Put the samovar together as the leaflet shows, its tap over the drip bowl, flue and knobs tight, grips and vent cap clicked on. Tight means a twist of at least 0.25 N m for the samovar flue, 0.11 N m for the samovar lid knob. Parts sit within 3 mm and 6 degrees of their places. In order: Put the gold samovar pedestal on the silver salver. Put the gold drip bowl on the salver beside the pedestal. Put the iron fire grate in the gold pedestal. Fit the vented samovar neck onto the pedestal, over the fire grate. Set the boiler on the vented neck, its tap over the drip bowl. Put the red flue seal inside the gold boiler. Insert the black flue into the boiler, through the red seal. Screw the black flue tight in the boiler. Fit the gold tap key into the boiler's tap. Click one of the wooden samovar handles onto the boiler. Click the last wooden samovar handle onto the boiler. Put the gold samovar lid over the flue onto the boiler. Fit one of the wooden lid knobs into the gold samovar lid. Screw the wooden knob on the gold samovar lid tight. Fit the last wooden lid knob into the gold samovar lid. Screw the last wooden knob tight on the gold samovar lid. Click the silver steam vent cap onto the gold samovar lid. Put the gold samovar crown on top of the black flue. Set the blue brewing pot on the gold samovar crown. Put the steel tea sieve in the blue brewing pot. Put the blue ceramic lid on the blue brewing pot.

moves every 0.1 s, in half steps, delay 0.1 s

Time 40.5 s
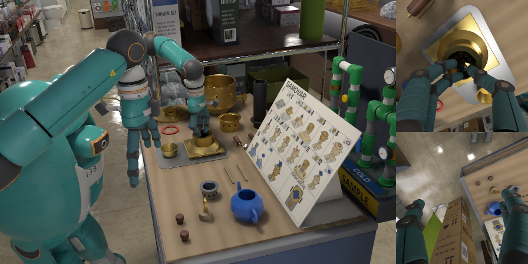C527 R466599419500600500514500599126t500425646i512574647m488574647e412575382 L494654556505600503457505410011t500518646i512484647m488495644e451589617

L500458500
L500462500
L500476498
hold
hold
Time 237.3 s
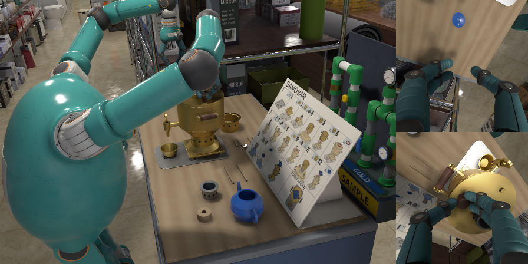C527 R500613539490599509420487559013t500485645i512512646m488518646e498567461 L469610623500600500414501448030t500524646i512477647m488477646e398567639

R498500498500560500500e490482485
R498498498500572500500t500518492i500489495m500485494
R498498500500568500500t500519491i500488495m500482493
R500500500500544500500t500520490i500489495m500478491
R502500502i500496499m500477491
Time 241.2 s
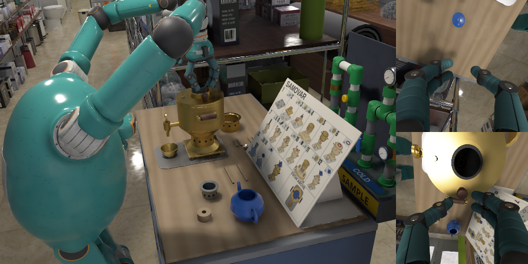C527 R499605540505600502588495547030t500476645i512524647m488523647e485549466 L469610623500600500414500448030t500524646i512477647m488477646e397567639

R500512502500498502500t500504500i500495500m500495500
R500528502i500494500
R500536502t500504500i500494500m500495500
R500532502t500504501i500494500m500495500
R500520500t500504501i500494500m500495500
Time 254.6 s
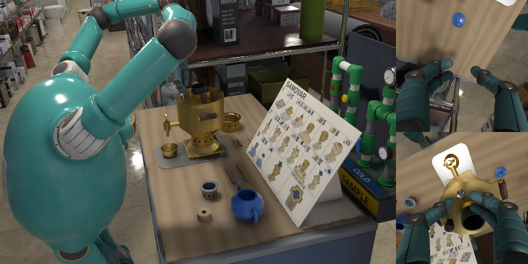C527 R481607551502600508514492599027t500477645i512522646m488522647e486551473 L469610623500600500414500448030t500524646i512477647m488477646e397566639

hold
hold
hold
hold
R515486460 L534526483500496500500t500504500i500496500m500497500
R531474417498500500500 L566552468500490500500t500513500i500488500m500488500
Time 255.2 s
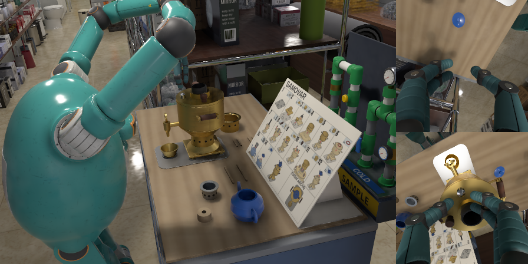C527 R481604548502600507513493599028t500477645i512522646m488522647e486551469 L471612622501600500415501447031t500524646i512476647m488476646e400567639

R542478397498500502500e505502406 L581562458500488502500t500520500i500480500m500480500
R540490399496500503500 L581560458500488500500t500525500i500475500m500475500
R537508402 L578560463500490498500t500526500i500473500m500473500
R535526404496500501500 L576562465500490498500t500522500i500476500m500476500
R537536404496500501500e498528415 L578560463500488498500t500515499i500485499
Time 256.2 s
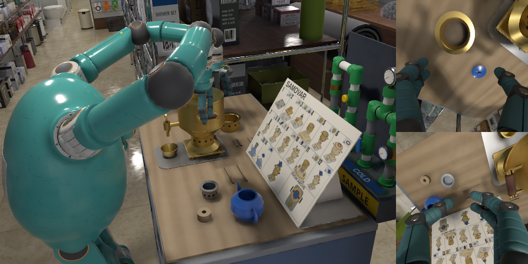C527 R501617494500600503514497599028t500477645i512522646m488522647e484565421 L514646601499600500428500431113t500566645i512435647m488435647e442582618

R535544406496500501500 L551558475500492498500
R532542413496500501500 L534554483
R519526447 L517534494
R506508483
hold
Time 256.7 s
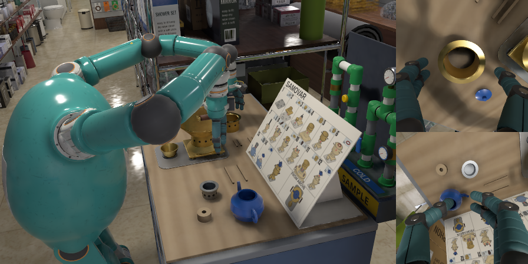C527 R508625476500600501513499599028t500477645i512522646m488522647e478572409 L522656597500600500430500428114t500566645i512435647m488435647e449590610

hold
L498518498t500494500i500504500m500503500
L500534498t500493500i500505500m500504500
L500542500i500505500
L500540500i500505500m500504500
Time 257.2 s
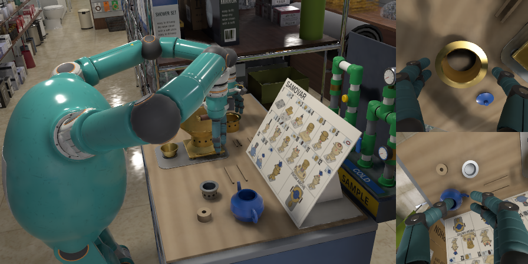C527 R508625477500600500514500599028t500477645i512522646m488522647e478572409 L522662597500600500430500428104t500560645i512440647m488439647e450593611

L498540500i500505500m500504500
L500538500t500499500i500505500m500504500
L500524500t500498500i500505500m500504500
Lt500497500i500505500m500504500
Lt500497500i500505500m500504500
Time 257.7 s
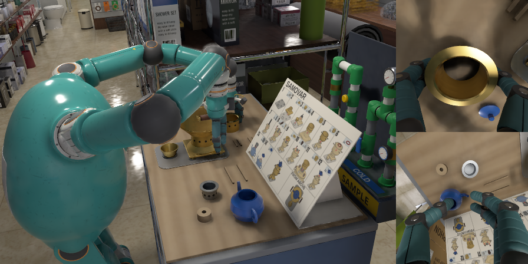C527 R508625477500600500514500599028t500477645i512522646m488522647e478572409 L522670597500600500430500428095t500557645i512447647m488444647e450597611

Lt500497500i500505500m500504500
Lt500497500i500505500m500504500
Lt500496500i500505500m500504500
Lt500496500i500505500m500504500
Lt500496500i500505500m500504500
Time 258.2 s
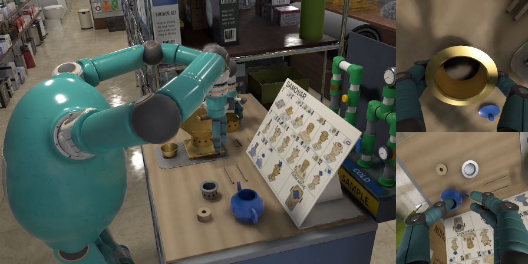C527 R508625477500600500514500599028t500477645i512522646m488522647e478572409 L522670597500600500430500428083t500552645i512454646m488450647e450597611

Lt500496500i500505500m500504500
Lt500496500i500500501m500504500
Lt500501500i500499500m500504500
Lm500505500
Lm500505500
Lt500498500m500500499
Lt500492500i500504500m500503500
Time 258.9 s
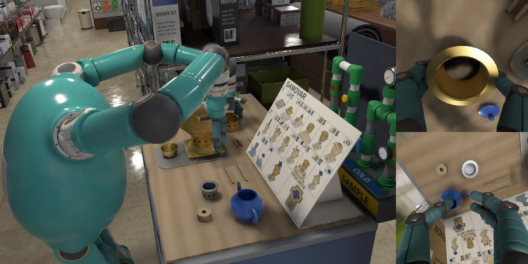C527 R508625477500600500514500599028t500477645i512522646m488522647e478572409 L522670597500600500430500428079t500551645i512455647m488456647e450597611

Lt500486500i500508500m500507500
Lt500485499i500511499m500511499
Lt500489499i500511499m500512499
Lt500487499i500514499m500514499
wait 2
L497470496e496476501
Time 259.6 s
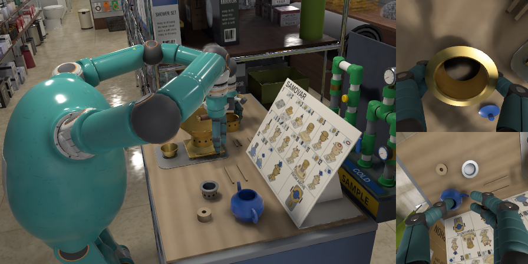C527 R508625477500600500514500599028t500477645i512522646m488522647e478572409 L522670597500600500430500428071t500545645i512457647m488457647e450597611

L495438493e492456501
L492410487e488446502
L487398482e486444498
L487388478
L484384476
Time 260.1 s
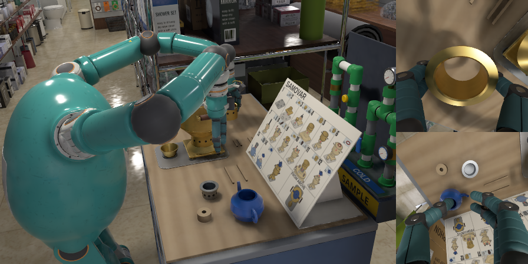C527 R508625477500600500514500599028t500477645i512522646m488522647e478572409 L520649594501600500430501428071t500545645i512457647m488457647e447582611

L484386476
L484384476
L484384474
L484386472
L479398465
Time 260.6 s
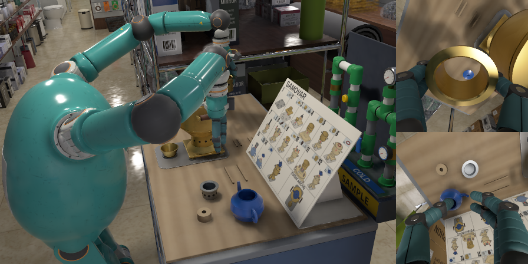C527 R508625477500600500514500599028t500477645i512522646m488522647e478572409 L515617587500600500430500428071t500545645i512457647m488457647e444568606

L472416456e484452474
L459444437
L446470419
L441490409
L443500411
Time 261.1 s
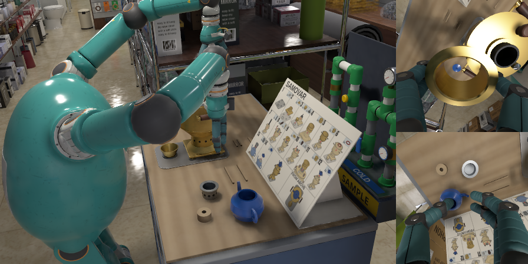C527 R508625477500600500514500599028t500477645i512522646m488522647e478572409 L504601570500600500430501428071t500545645i512457647m488457647e438558602

L453512428
L466518448
L482514474e495492497
L495504493
hold
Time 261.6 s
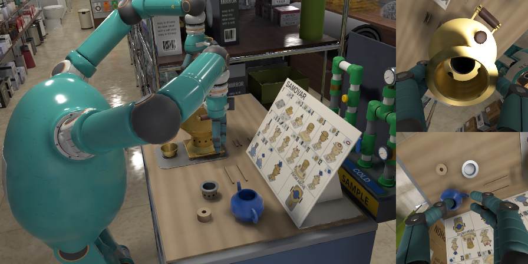C527 R508625477500600500514500599028t500477645i512522646m488522647e478572409 L495604556500600501430501428071t500545645i512457647m488457647e437555601

hold
L500508500
L498516500502500498500
L498518500
L500518500502498498500
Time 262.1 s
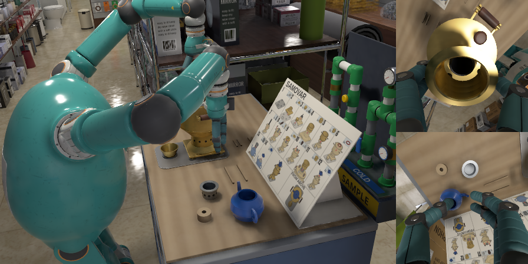C527 R508625477500600500514500599028t500477645i512522646m488522647e478572409 L495606556501600501430502428071t500545645i512457647m488457647e437555602

L500520500
L500518500502500498500
L500516500
L498514500
L500514500
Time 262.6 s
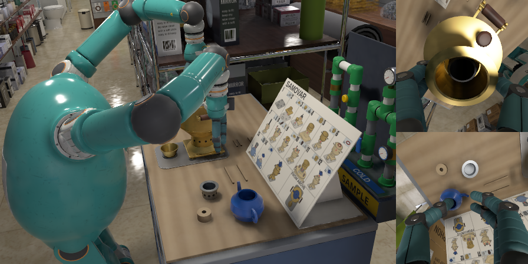C527 R508625477500600500514500599028t500477645i512522646m488522647e478572409 L495611556503600502431503428071t500545645i512457647m488457647e437557604

L500514500
L500516500
L500514500
L500508500
hold
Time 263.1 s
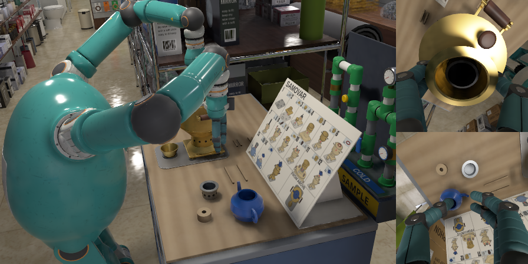C527 R508625477500600500514500599028t500477645i512522646m488522647e478572409 L495615556503600502431503428071t500545645i512457647m488457647e438558604

hold
Lt500494500i500506500m500507500
L500500500t500501500i500500501m500500501
Lt500502500i500499500m500499500
L500500500t500502500i500498500m500498500
Lt500503500i500497500m500497500
L500496500t500507500i500492500m500492500
L500472500t500516500i500485500m500485500
L500448500t500512500
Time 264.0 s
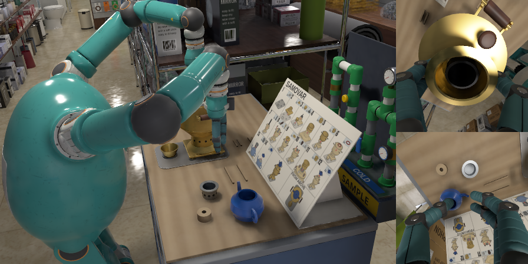C527 R508625477500600500514500599028t500477645i512522646m488522647e478572409 L495612556502600502431503428090t500555645i512448647m488448647e437557604

L500438500t500507500i500492499m500492499
L500442500t500501500
L500464500
L500488500
hold
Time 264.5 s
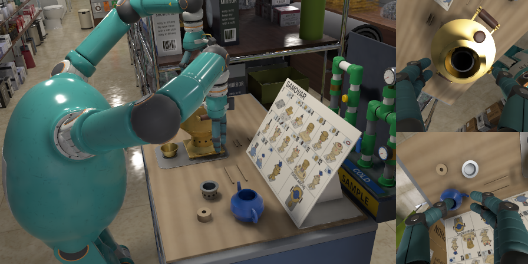C527 R508625477500600500514500599028t500477645i512522646m488522647e478572409 L495601556502600502431503428104t500561645i512440646m488440646e436554601

hold
R520526483500526500500t500495500i500504500m500505500 L485486540e477490523
R542552466500552500500t500487500i500513500m500513500 L471472579e451486551
R549560461500562500500t500480500i500521500m500520500 L463478594
R549560461500562500500t500475500i500525500m500525500 L463496596498500502500
R547562461500558500500t500473500i500527500m500527500 L465516594
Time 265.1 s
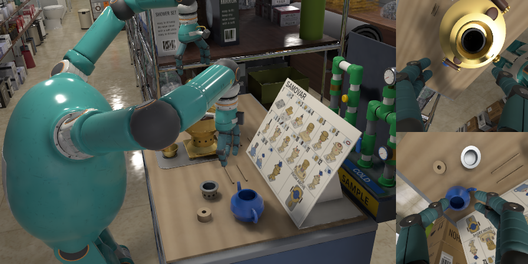C527 R516635470499600500549500587058t500462646i512537647m488536647e478576406 L488597572503600502431503428104t500561645i512440646m488440646e425554614

R543562464500554500500t500475500i500525500m500526500 L466530590
R534562471500542498500i500518499m500518499e504508501 L466542588e450522558
R524556481500528498500t500491499 L466550586
R511534490 L468554585500500502500
R504512497500504500500t500498500 L468554585498500502500
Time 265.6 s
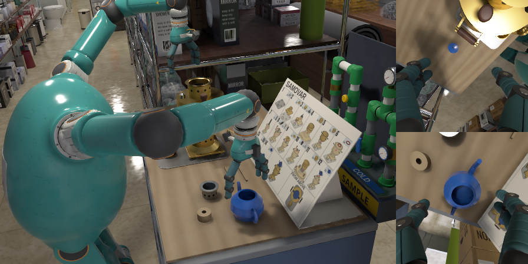C527 R525651462499600500579500562116t500433646i512566646m488566647e479579406 L479607596502600501431502428104t500561645i512440646m488440646e411561631

Rt500499500 L468554585
L466554586e444528536
L465554584500500502500
L468550577
L483534549
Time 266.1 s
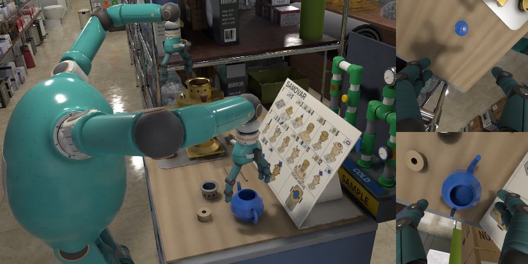C527 R525652462499600500579500561118t500432645i512567646m488567647e479579406 L470622620501600500431501428104t500561645i512440646m488440646e398570641

L494510517
hold
hold
hold
hold
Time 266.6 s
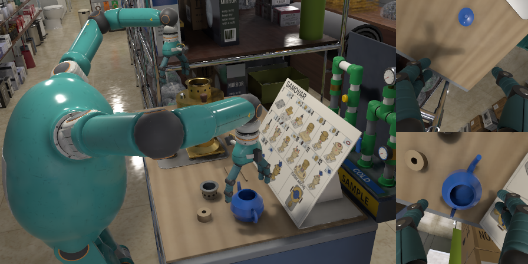C527 R525652462499600500579500561118t500432645i512567646m488567647e479579406 L469625624501600500431501428104t500561645i512440646m488440646e396571642

R498518500t500506500i500494500m500495500
R498538500498500500500
R498546500i500494500m500495500
R498544502500498498500t500502500i500494500m500495500
R498542502t500502500i500494500m500495500
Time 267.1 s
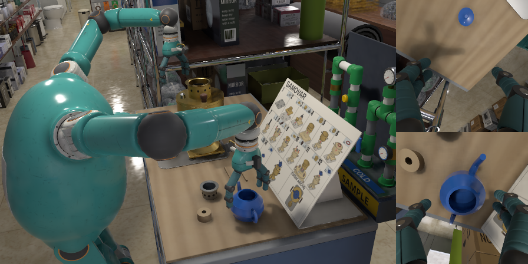C527 R525660462499600499579501561106t500438645i512560646m488561647e481581407 L469625624500600500431501428104t500561645i512440646m488440646e396571642

R500540500t500502500i500494500m500495500
R500526498t500503500i500494500m500495500
Rt500503500i500494500m500495500
Rt500504500i500494500m500495500
Rt500504500i500499501m500495500 L500500500
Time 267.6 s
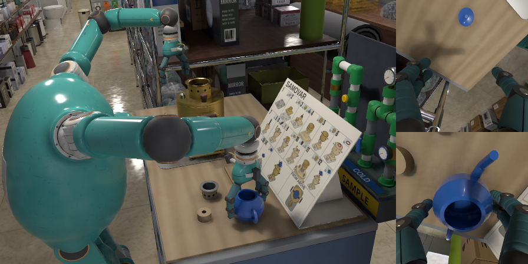C527 R525666462500600499578500562095t500441646i512553646m488554647e482582408 L469625624501600500431501428104t500561645i512440646m488440646e396571642

Rt500504500m500495500
Rt500504500m500495500
Rt500503500i500497500m500497500
Rt500509501i500491500m500492501
Rt500516501i500486500m500487501
Rt500518500i500486500m500485500
Rt500519499i500485499m500484499
hold
R500496502
R497472510
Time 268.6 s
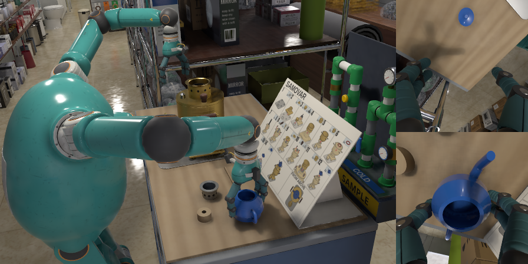C527 R525666462500600499578500562086t500446645i512549647m488549647e482582408 L469625624500600500431501428104t500561645i512440646m488440646e396571642

R493444523
R486424542
R480416561
R476414574
R475412578e518462544
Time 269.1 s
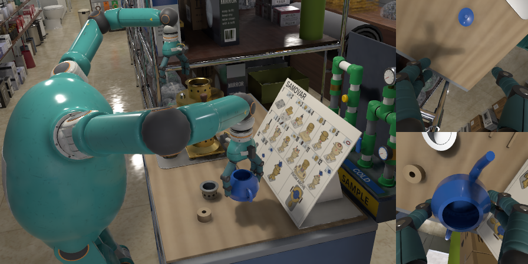C527 R522649473500600500578500562086t500446645i512549647m488549647e484577412 L469625624501600501431501428104t500561645i512440646m488440646e396571642

R475410580e519460552
R475410580e518460554
R473412579e515456563
R473412579
R475410578
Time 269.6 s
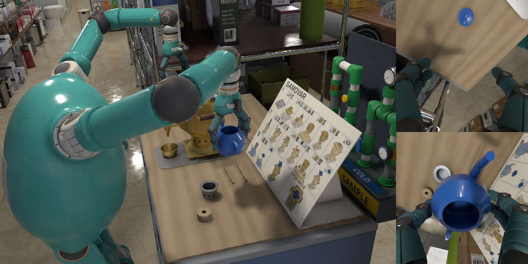C527 R514625495500600499578500562086t500446645i512549647m488549647e488565428 L469625624501600501431501428104t500561645i512440646m488440646e396571642

R475412578
R473412581
R473412581e495456579
R473420583e488454585
R472430587
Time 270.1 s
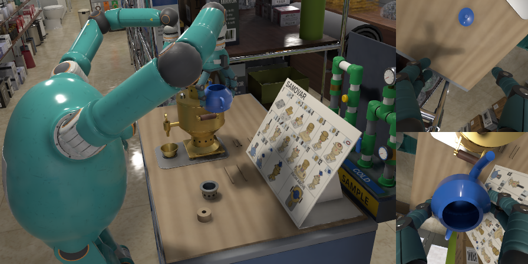C527 R507600517500600499578501562086t500446645i512549647m488549647e488554449 L469625624500600501431501428104t500561645i512440646m488440646e397571642

R469452595
R466474604
R463492608
R464500606e477494598
R472512585
